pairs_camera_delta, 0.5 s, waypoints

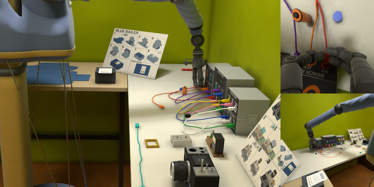R 335 -37 2131, 5 99 11, -2 -11 99, 6, tips 0 -18 160, 15 6 160, -15 15 161. Base. Camera 640, 3 -95 -31

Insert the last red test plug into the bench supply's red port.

position x=+8 y=+1 z=+1 rotation rx=+0.0 ry=+0.0 rz=-0.1 grip=-6 thumb thumb_x=+0 thumb_y=+16 thumb_z=-9 index index_x=+0 index_y=-12 index_z=-7 middle middle_x=+0 middle_y=-14 middle_z=-7 | base forward=+0 left=+0 turn_left=+0.0
